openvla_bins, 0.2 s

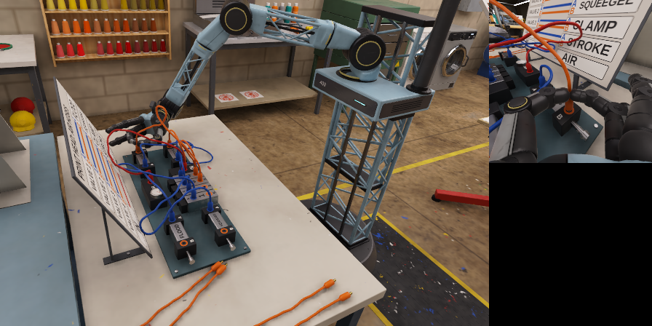R -398 -71 1264, -30 62 -72, -95 -24 20, 0, tips 0 -13 159, 30 108 169, 0 9 161, -30 108 169. Base. Camera 746, 8 -84 -54

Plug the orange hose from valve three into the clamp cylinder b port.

128 129 128 128 128 128 0 128 125 130 128 130 126 128 133 132 128 129 128 128 128 128
